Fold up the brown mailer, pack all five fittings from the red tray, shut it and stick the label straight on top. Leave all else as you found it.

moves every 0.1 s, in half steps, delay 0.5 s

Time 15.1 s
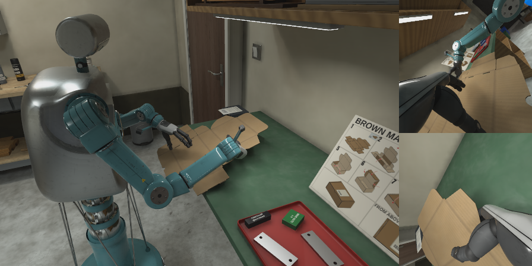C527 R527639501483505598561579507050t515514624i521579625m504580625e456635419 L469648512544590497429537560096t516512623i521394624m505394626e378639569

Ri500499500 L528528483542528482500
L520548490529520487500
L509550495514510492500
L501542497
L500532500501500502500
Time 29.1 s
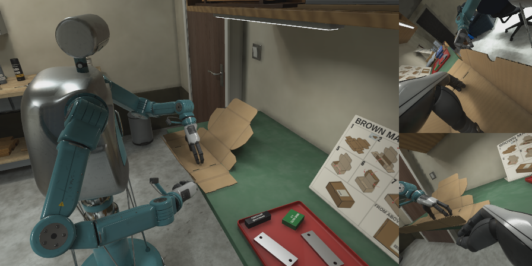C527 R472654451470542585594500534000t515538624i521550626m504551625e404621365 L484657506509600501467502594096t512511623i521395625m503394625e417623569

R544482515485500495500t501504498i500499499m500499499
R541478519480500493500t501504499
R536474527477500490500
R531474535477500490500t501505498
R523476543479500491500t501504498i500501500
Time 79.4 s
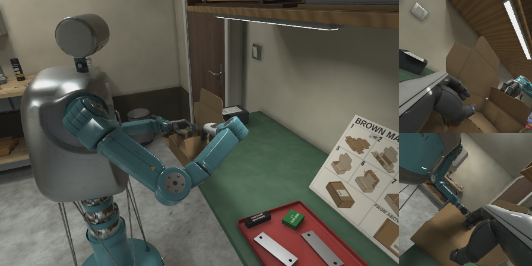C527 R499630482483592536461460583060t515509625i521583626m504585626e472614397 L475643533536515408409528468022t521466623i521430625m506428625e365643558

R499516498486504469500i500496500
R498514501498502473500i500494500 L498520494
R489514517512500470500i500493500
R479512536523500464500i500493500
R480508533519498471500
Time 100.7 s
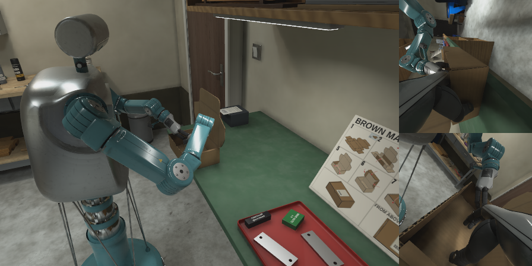C527 R486656506508600504461499592067t515506624i521587625m504589625e472621417 L475651540566569528461500592003t516462622i523444623m502444625e377623590

L504530500t503491498i500499501
L504532500t504492498i500499501m501506498
L504528500t505492498i500499500m500505498
L503530501t503493498i500501499m500504499
L503528503t503493498m500503499
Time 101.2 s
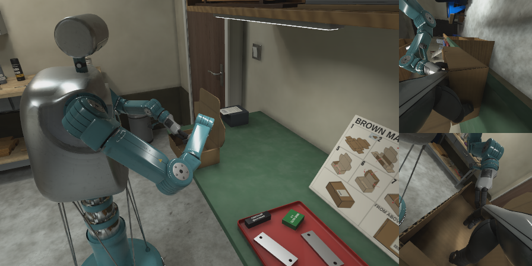C527 R486656506508600504461499592067t514506624i520587625m504589625e472621417 L475652539567569528461500592004t514464622i520444623m504445625e377624589

L503526503t503494499
Li500500501
hold
Lm500504499
L504516505t502496499m500502499
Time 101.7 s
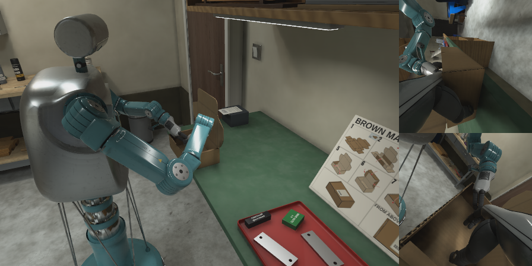C527 R486656506508600504461499592067t514506624i520587625m504589625e472621417 L475655539566570528461500592007t513466623i521444623m504446625e377624589

L504502505t500500499i500500499m500499500
L505492502t500501500i500499500
L505486502t500502500i500498500m500499500
L503472501499500503500t500503500i500497500m500498499
L500456500493500515500t500503500i500496500m500497499
L497442497486500531500t501509501i500489501m500487500
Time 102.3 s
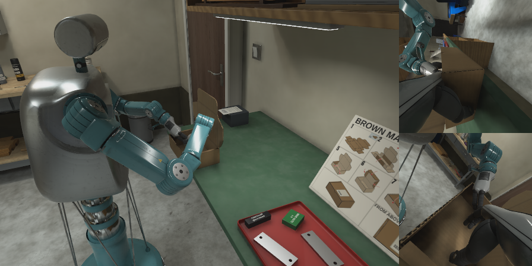C527 R486656506508600504461499592067t514506624i520587625m504589625e472621417 L474655539565571527461500592007t513467623i520444624m504446625e378624589

L495428493482500543500t502514501i500483502m500483501
L500424489480500548500t502517501i500480502m500479501
L507428485480500548500t501515500i500484500m500483500
L509440484482500543500t501508500
L510454486486500535500
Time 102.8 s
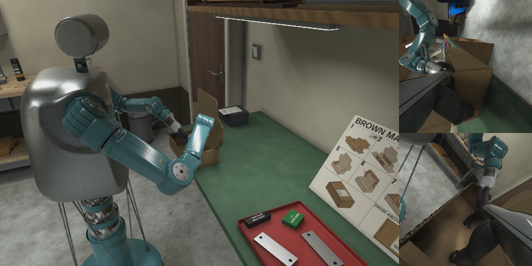C527 R486656506508600504461499592067t515506624i521587625m504589625e472621417 L474649539562574526461500592013t512470623i521441624m504443624e380622591

L507472491491500523500
L505488496495500510500
hold
hold
hold
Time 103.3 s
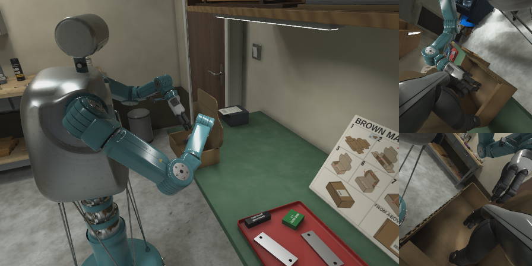C527 R486656506508600504461499592067t515506624i521587625m504589625e472621417 L473630535526596511461500592059t515490624i521416625m504416625e403611592

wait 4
R505510502502498495500 L493484522
R511494513507494485500 L480464544
R521494533516488468500 L465450567498494501500
R525498550523484459500t499499500i500501500 L456450581496486501500
R532504550521486464500 L446468595494468502500
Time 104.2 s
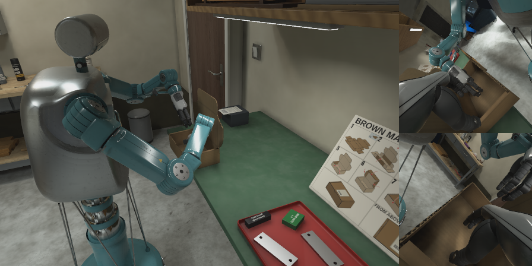C527 R486656506508600504461499592067t515506624i521587625m504589625e472621417 L473628534519598508461500592060t515490624i521416625m504415625e405610591

R541504540514492475500 L443490603491450505500
R550502526506498487500 L440506606488438507500
R552500519502502495500 L442512601488436507500
R545500513m500501500 L452512582491446504500
R534502511500504500500 L464510563493460503500
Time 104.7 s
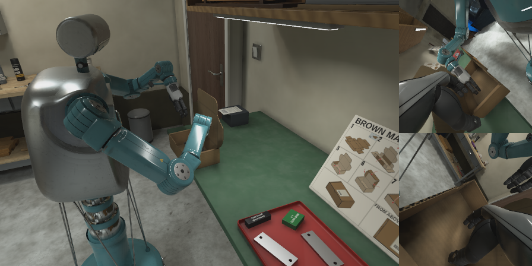C527 R491655514529594517452498588069t515505625i521589625m504589625e471622420 L465618549518598508454502589060t515490624i521416625m504415625e391602601

R531502509 L470508552493468505500e434342501
R530502510500504500500 L472508551493468505500e459330488
R531500509500504500500 L465510565493458503500e465348470
R533498509500504500500 L456510581491450504500
R518474508 L458510576493454503500
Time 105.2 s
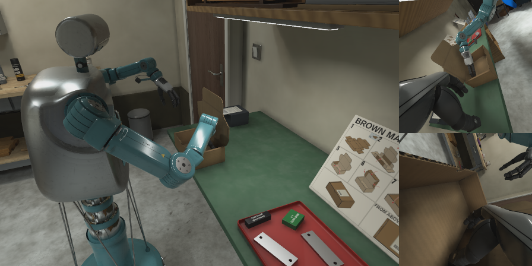C527 R502655520536591522451498587070t515504625i521589625m504589625e473620425 L452619572511599506419506558060t515490624i521416625m504415625e362588607

R498442505 L468508557494464502500
R482412503 L482504530496480501500
R475396497
R477398474
R483410444 L500502500
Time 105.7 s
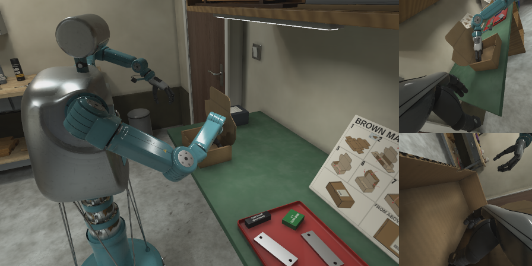C527 R511655522536591520454498589070t515504625i521589625m504590625e475617429 L442621587506600501404506526060t515490624i521416625m504415625e349551603

R494436410
R501462389500500500500
R504478376500502500500
R506480374501506502500
R504482375501518504500
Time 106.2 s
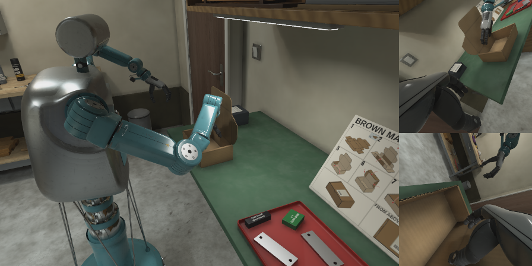C527 R507631519537591520454499589070t515504625i521589625m504590625e480609425 L438622595505600499401505509060t515490624i521416625m504415625e347545600

R500486376505532507500
R496490377508548510500
R493494381511560511500
R493494385511568511500
R492494390510568509500
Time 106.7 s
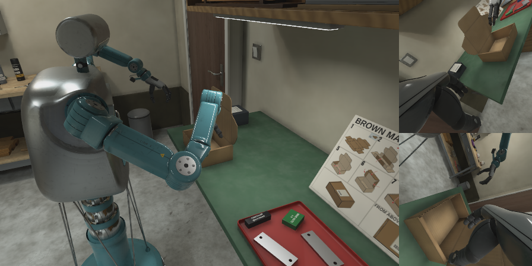C527 R507622490538590520458498591070t515504625i521589625m504590625e477607398 L438622595505600499401505509060t515490624i521416625m504415625e347545600

R494494404510560509500
R494494417507552508500
R497496424507546508500e444380436
R498496439505536509500e457324450
R496496455504526511500e475314484
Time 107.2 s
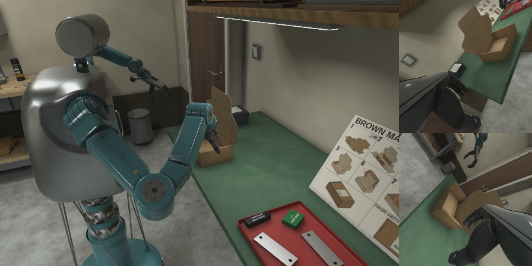C527 R506619458538592509506488599070t515504625i521589625m504590625e459600367 L438622595505600499401505509060t515490624i521416625m504415625e347545600

R496496461504522511500
R497496458506520511500 L501498502
R498500456506520511500
R500496444505530513500
R499494417506546517500
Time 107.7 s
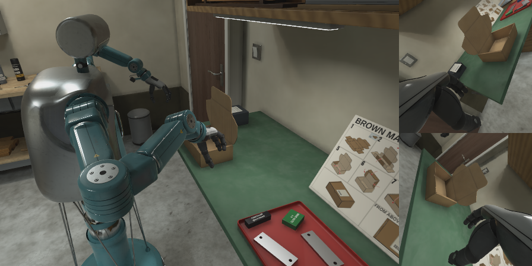C527 R505618438533594500546484587070t515504625i521589625m504590625e446565353 L438622595505600499401505509060t515490624i521416625m504415625e347545599

R494492395509560518500
R493492387508568516500
R493492387507572512500
R493494387503574507500
R493494387501576504500
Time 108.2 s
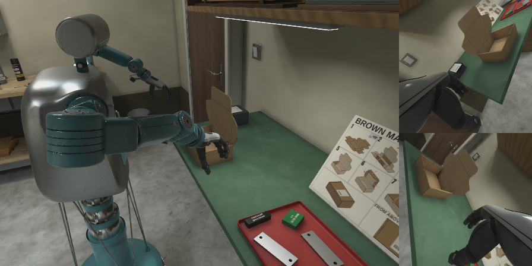C527 R504617426522598499567486573070t515504625i521589625m504590625e436545353 L438622595505600499401505509060t515490624i521416625m504415625e347545600

R492492388499576498500
R492492388501574497500
R493492387503572503500
R495494391507568508500
R496494399508562510500
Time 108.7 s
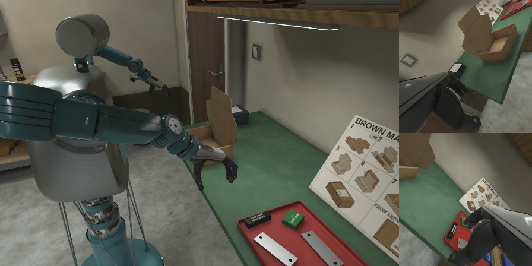C527 R502615400510599497596491525070t515504625i521589625m504590625e422538354 L438622595505600499401505509060t515490624i521416625m504415625e347545600

R495494414507552508500
R497496435505538507500
R497498458504524505500
R500498483501512502500
R500500496
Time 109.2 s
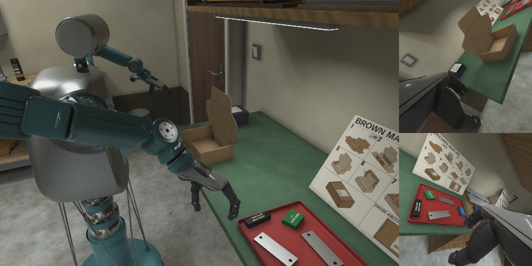C527 R500613370505600496592493461070t515504625i521589625m504590625e414536354 L438622595505600499401505509060t515490624i521416625m504415625e347545600

hold
hold
R500500500
hold
R498498501
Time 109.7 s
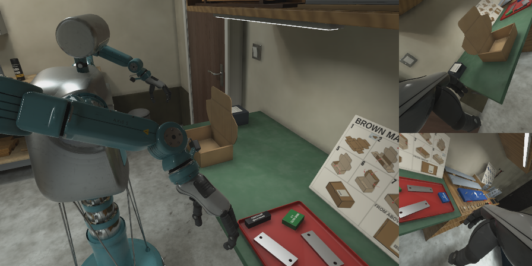C527 R499612356500600500575500434070t515504625i521589625m504590625e415535355 L438622595505600499401505509060t515490624i521416625m504415625e347545600

R496496500 L497498499
hold
hold
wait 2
B499496505
B497484519
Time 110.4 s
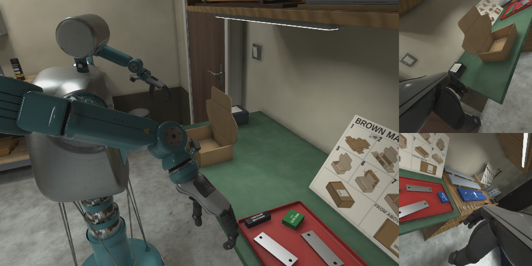C527 R498612355500600500575500434070t515504625i521589625m504590625e414535355 L438622595505600499401505509060t515490624i521416625m504415625e347544599

B496468537
B495454552
B494447559
B494447560
B494454554
B495465541
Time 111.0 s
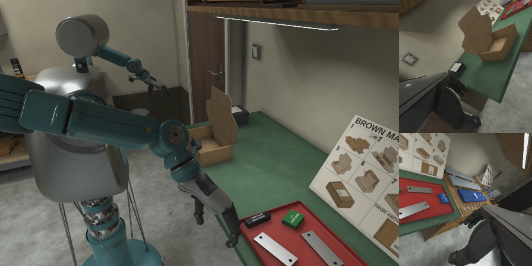C527 R501611356500600499577500436070t515504625i521589625m504590625e417535353 L435622594505600499400505507060t515490624i521416625m504415625e344544596

B497480523
hold
hold
hold
hold
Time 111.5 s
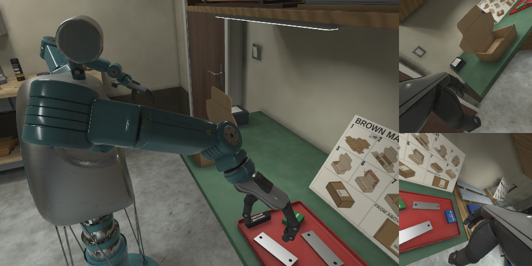C527 R530612358500600500588500453070t515504625i521589625m504590625e449535338 L416622577505600501401505486060t515490624i521416625m504415625e326544560

hold
hold
hold
hold
hold
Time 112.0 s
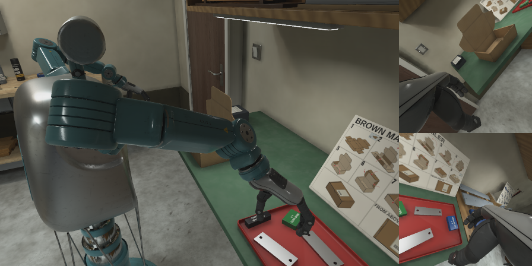C527 R536612360500600499590500457070t515504625i521589625m504590625e455535336 L413622574505600501402505482060t515490624i521416625m504415625e324544553

R512514521500504500500t500504500i500495500m500495500
R526528546500510500500
R540544566500514500500t500504500m500495500
R549552578500516500500t500504500i500497500m500499500
R552556585500518500500t501516499i500490500m500495500
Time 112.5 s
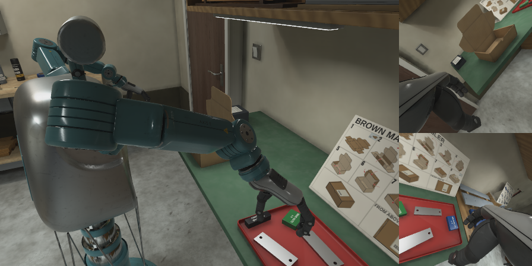C527 R536612360500600500590500457070t515504625i521589625m504590625e455535336 L413622574505600501402505482060t515490624i521416625m504415625e324544553

R555556588499518498500t500502500i500498500m500499500
R555558588499518498500t500497500i500502500
R552558585500518500500m500502500e573694569
R546556583500518500500
R543548580499516498500
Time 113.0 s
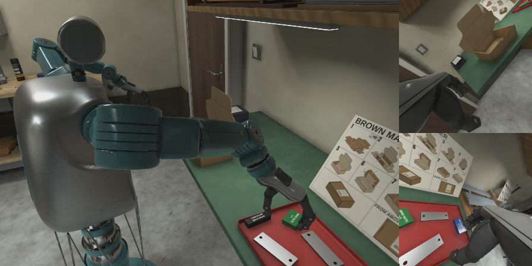C527 R543620372500600500586500449061t515509625i521584625m504585625e471546337 L413622574505600501402505482060t515490624i521416625m504415625e324544553

R536540566499512498500
R529530549499508498500
R517516528
R506506511
hold
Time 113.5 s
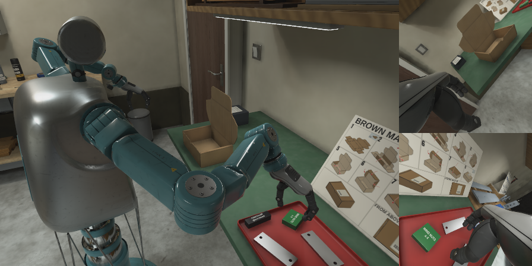C527 R557634394499600500576501435058t515510625i521583625m504584625e493589352 L413622573505600501402505482060t515490624i521416625m504415625e324544553

hold
R498520501
R498540501
R498552501
R500552500
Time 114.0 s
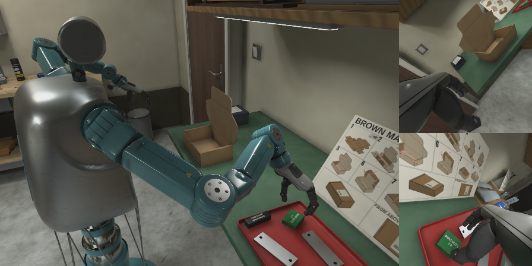C527 R563641405500600500572500430059t515510625i521583625m504584625e499600365 L413622574505600501402505482060t515490624i521416625m504415625e324544553

R499546503
R499534503
R500520500
hold
hold
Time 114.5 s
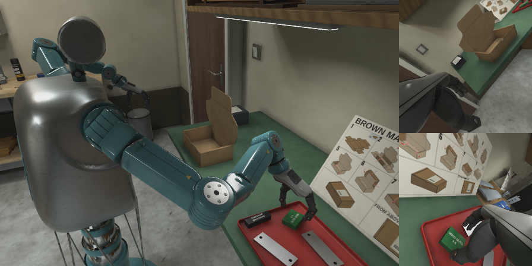C527 R562649405500600500572500430059t515510625i521583625m504584625e497603366 L413622574505600501402505482060t515490624i521416625m504415625e324544553

hold
Rt500506500i500495500m500495500
hold
Ri500495500m500495500
Rt500504500i500495500m500495500
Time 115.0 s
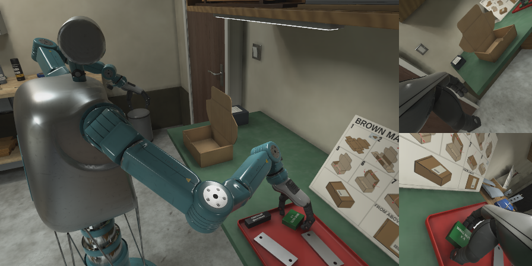C527 R562655405500600500572500430059t515510625i521583625m504584625e497605366 L413622574505600501402505482060t515490624i521416625m504415625e324544553

Rt500504500i500495500m500495500
Rt500504500i500495500m500495500
Rt499500500i500499500m500495500
Rt500503500i500498500m500499500
Rt501511498i500493498m500498499
Rt501519496i500489497m500496498
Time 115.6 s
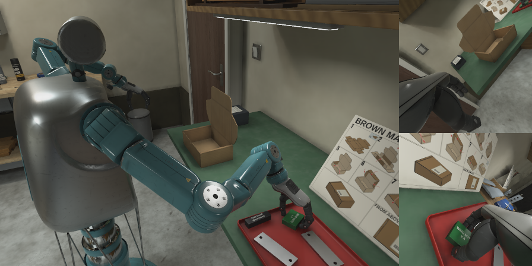C527 R562655405500600500572500430045t515516625i521576626m504577625e496605366 L413622574505600501402505482060t515490624i521416625m504415625e324544553

Rt501521495i500488497m500495498
Ri500486498m500493499
hold
hold
Ri499486497
R500496500
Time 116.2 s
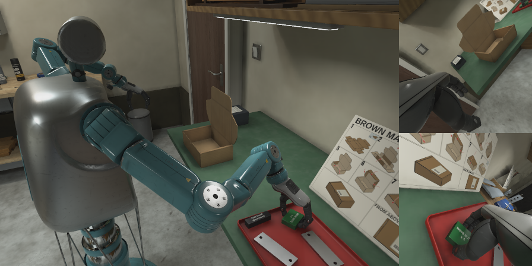C527 R562655405500600500572500430040t515519624i521574625m504574625e496605366 L413622574505600501402505482060t515490624i521416625m504415625e324544553

R500476500
R499452503500498500500
R490434512500486500500
R478432526500468500500
R467452542500448500500e494468466
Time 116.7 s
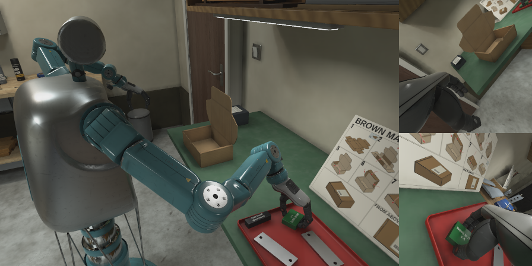C527 R562655405500600500572500430040t515519624i521573626m504574625e497605366 L413622574505600501402505482060t515490624i521416625m504415625e324544553

R460476554500436500500e491470465
R456492559500430500500
R454494560501428502500
R452494561501428502500
R454494560500428500500
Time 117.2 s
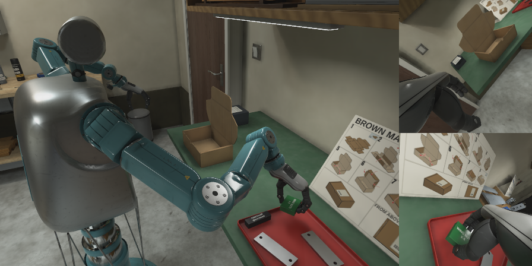C527 R558641410501600500585500447039t515519624i521573626m504574625e497599362 L413622574505600501402505482060t515490624i521416625m504415625e324544553

R454494560500428500500
R454494560501428502500
R454492560501428502500
R456492559503428501500
R456492559503428501500
